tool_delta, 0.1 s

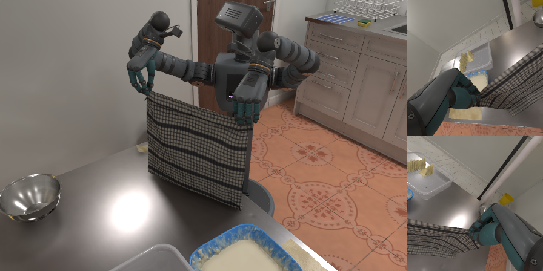R -184 446 950, 10 99 -14, -71 -3 -71, 0, tips 14 39 125, 19 51 126, 4 50 126, -12 47 122, -28 50 109. L 104 466 794, -1 100 0, 53 1 85, 0, tips 13 -43 124, 17 -55 127, 4 -52 126, -13 -47 122, -28 -49 109. Camera 832, 0 55 84, 100 1 0

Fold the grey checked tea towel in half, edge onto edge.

R491481503502503494500t504526489i500485494m501493496l500500500 L501520504500499500500t505476489i502519493m501509495r500500500l500500500
